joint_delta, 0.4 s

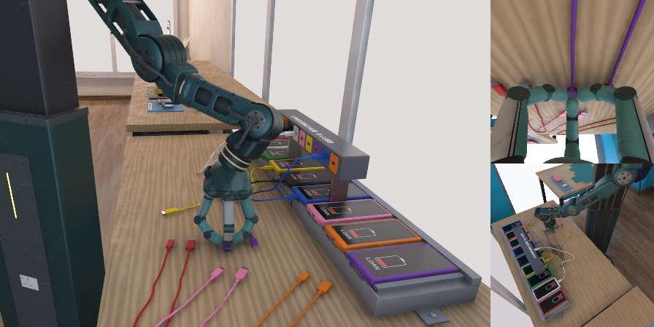R joints 105 39 38 -19 -105 0, -113 -435 8, -33 -13 -93, -11 -98 18, 7, tips 0 -17 137, 15 9 136, -1 1 132. Torso joints 758. Base. Camera -693 -624 412, 90 25 -36, 28 -96 4

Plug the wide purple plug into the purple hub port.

R500506481501512504499t500500500i500500500m499500500 B500500500
